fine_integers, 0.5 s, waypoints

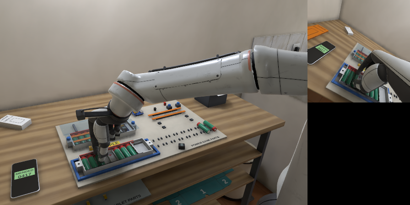R 417 384 869, -4 10 -99, 96 27 -2, 8, tips 21 45 177, 23 86 177, 8 62 106, -14 57 94, -30 55 85. Base. Camera -213 385 1360, 86 -23 -45, -24 -97 4
41729,38428,86932,-18455,-24215,-803,758,2119,4519,17668,2285,8637,17743,798,6179,10566,-1395,5709,9394,-3049,5536,8470,0,0,0

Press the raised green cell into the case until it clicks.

41585,38213,86471,-18451,-24221,-614,875,2124,4594,17568,2303,8949,17835,513,6188,10577,-1397,5713,9391,-3024,5536,8484,16,22,0
